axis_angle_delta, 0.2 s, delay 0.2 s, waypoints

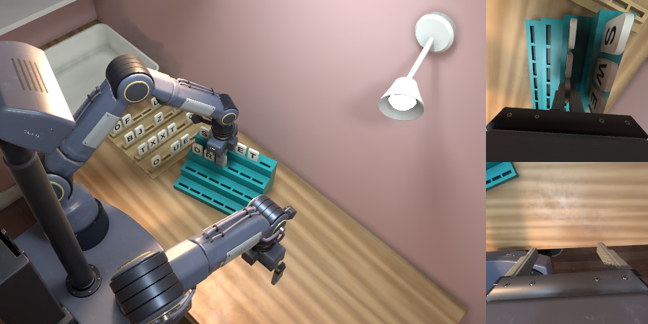R 261 -321 281, 0 0 -100, 0 -100 0, 110. L 519 30 132, 0 0 -100, 97 23 0, 7. Base. Camera -168 -573 1342, 48 36 -80, 66 -75 6

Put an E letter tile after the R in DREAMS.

right position: 0.0 0.0 0.0; rotation: -0.63 -0.78 -0.03 0.1
left position: 0.0 -0.1 -0.9; gripper: 0.0
base: 0.0 0.0 0.0
